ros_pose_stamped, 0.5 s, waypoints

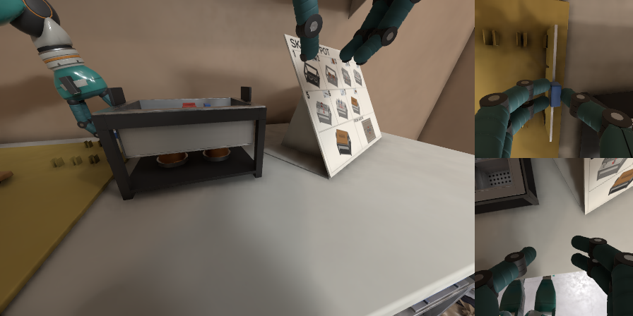R 375 -160 216, 20 0 -98, 0 -100 0, 40, tips 0 -29 145, 12 28 147, -12 28 147. L 643 222 65, 11 -23 -97, 5 -97 24, 10, tips 0 15 145, 12 -12 146, -12 -12 147. Base. Camera 191 -17 178, 89 -17 -43, -19 -98 0
right_pose: {position: {x: 0.3753, y: -0.1604, z: 0.2155}, orientation: {x: 0.995, y: 0.001, z: 0.099, w: 0.000}}
right_gripper: {position: 0.0399}
right_thumb: {thumb_x: 0.0000, thumb_y: -0.0291, thumb_z: 0.1450}
right_index: {index_x: 0.0115, index_y: 0.0279, index_z: 0.1466}
right_middle: {middle_x: -0.0115, middle_y: 0.0279, middle_z: 0.1467}
left_pose: {position: {x: 0.6426, y: 0.2218, z: 0.0647}, orientation: {x: 0.991, y: 0.034, z: 0.053, w: 0.120}}
left_gripper: {position: 0.0104}
left_thumb: {thumb_x: 0.0000, thumb_y: 0.0153, thumb_z: 0.1454}
left_index: {index_x: 0.0115, index_y: -0.0121, index_z: 0.1462}
left_middle: {middle_x: -0.0115, middle_y: -0.0123, middle_z: 0.1466}
base: {forward: 0.0000, left: 0.0000, turn_left: 0.000}

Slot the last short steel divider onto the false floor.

right_pose: {position: {x: 0.3758, y: -0.1607, z: 0.2159}, orientation: {x: 0.995, y: 0.001, z: 0.099, w: 0.000}}
right_gripper: {position: 0.0398}
right_thumb: {thumb_x: 0.0000, thumb_y: -0.0292, thumb_z: 0.1450}
right_index: {index_x: 0.0115, index_y: 0.0276, index_z: 0.1465}
right_middle: {middle_x: -0.0115, middle_y: 0.0280, middle_z: 0.1467}
left_pose: {position: {x: 0.6425, y: 0.2214, z: 0.0943}, orientation: {x: 0.991, y: 0.034, z: 0.049, w: 0.119}}
left_gripper: {position: 0.0000}
left_thumb: {thumb_x: 0.0000, thumb_y: 0.0018, thumb_z: 0.1397}
left_index: {index_x: 0.0115, index_y: -0.0025, index_z: 0.1425}
left_middle: {middle_x: -0.0115, middle_y: -0.0042, middle_z: 0.1429}
base: {forward: 0.0002, left: 0.0006, turn_left: 0.001}
